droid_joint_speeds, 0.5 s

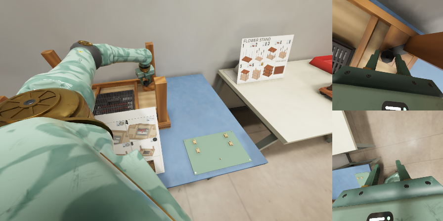R joints 122 62 -84 92 138 -129 107, 551 -391 356, 20 -4 -98, -49 -87 -6, 45. L joints 97 72 -105 65 103 -76 96, 510 645 73, 7 25 -97, 97 -24 1, 45. Torso joints 216. Base. Head 48 50. Camera 174 57 544, 43 48 -77, 74 -67 0

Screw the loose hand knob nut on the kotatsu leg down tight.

[0.00, 0.00, 0.00, -0.01, 0.00, 0.00, -0.01, 0.59, -0.18, 0.20, 0.23, 0.10, 0.11, 0.34, -1.80, 0.74, 0.000, 0.000, 0.000, 0.000, 0.00, 0.00]
